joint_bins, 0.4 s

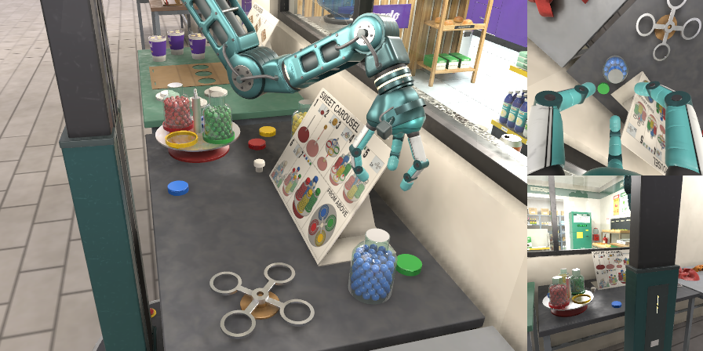R joints 45 33 89 -14 -84 -161, 432 -384 286, 0 1 -100, -40 92 1, 66, tips 0 -42 152, 36 21 152, -36 21 153. Torso joints 823. Base. Camera 66 -1091 706, 17 86 -49, 98 -19 1

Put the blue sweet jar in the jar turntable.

125 114 92 125 177 141 76 128 131 128 125 126 128 131 126 127 128 128 128 128
